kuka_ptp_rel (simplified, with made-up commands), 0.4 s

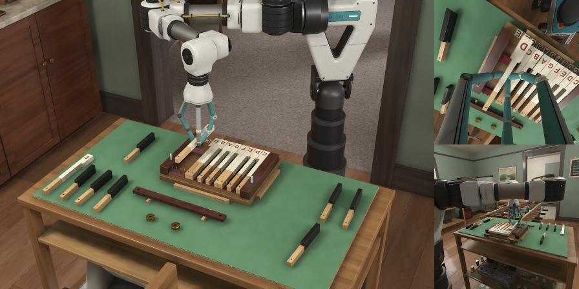R joints 93 102 -88 138 90 -95 -23, 325 -474 101, -3 -4 -100, 51 86 -5, 6, tips 0 -15 199, 4 5 197, -5 5 197. Torso joints 341. Base. Camera 1845 -455 1072, -84 2 -54, 4 100 -3

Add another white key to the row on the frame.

PTP_REL {A1 -0.53, A2 -0.12, A3 -0.41, A4 -0.17, A5 -0.63, A6 0.70, A7 -0.03}
GRIP(0.0)
